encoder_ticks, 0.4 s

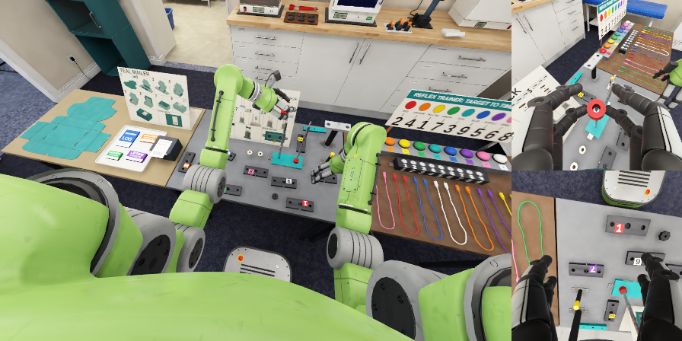R joints 5 -23 84 51 122 145 19, 476 -232 181, 0 0 -100, -14 99 0, 126, tips 18 -74 147, 18 74 147, -18 74 147, -18 -74 147. L joints -2 8 62 52 79 -107 77, 648 -1 359, 38 -72 -58, -88 -47 0, 42, tips 18 29 146, 18 -29 147, -18 -20 146, -18 19 145. Torso joints 735. Base. Camera 99 12 805, 49 10 -87, 19 -98 0
2104,1785,3001,2626,3437,3699,2267,126,18,-74,147,18,74,147,-18,74,147,-18,-74,147,2024,2143,2754,2644,2948,826,2929,42,18,29,146,18,-29,147,-18,-20,146,-18,19,145,735,0,0,2048

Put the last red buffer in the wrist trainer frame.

2104,1785,3001,2627,3437,3699,2267,126,18,-74,147,18,74,147,-18,74,147,-18,-74,147,2000,2144,2729,2647,2909,879,2908,42,18,29,146,18,-29,147,-18,-5,141,-18,5,140,735,0,0,2048
